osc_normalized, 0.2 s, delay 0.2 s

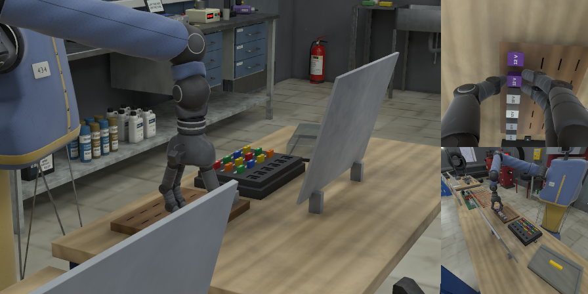R 699 -425 55, 0 0 -100, -96 26 0, 27, tips 0 -26 177, 15 23 178, -15 24 178. Base. Camera 1141 -1852 624, -25 93 -27, 97 26 1

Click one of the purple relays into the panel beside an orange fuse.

[0.001, 0.000, 0.013, 0.000, 0.000, 0.000, 0.85, 0.000, 0.007, -0.004, 0.000, -0.009, -0.001, 0.000, -0.006, -0.002, 0.000, 0.000, 0.000]
